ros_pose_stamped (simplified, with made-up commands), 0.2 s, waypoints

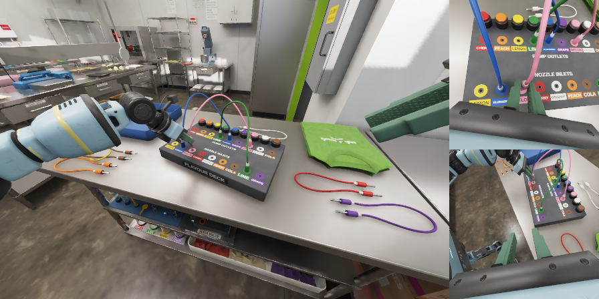R 394 -210 1191, 33 61 -72, 88 -48 0, 32. L 685 135 974, 45 -44 -78, -70 -72 0, 14. Base. Head 0 37. Camera 214 0 1285, 80 0 -60, 0 -100 0
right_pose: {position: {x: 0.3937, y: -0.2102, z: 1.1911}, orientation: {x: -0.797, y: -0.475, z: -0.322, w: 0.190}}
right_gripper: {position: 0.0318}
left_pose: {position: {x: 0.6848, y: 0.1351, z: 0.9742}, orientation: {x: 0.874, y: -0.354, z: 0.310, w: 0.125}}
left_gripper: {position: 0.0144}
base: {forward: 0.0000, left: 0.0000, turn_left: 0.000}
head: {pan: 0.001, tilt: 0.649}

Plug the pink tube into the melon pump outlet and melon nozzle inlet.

right_pose: {position: {x: 0.3937, y: -0.2101, z: 1.1911}, orientation: {x: -0.797, y: -0.475, z: -0.322, w: 0.190}}
left_pose: {position: {x: 0.6848, y: 0.1351, z: 0.9662}, orientation: {x: 0.874, y: -0.354, z: 0.310, w: 0.125}}
left_gripper: {position: 0.0001}
head: {pan: -0.002, tilt: 0.649}
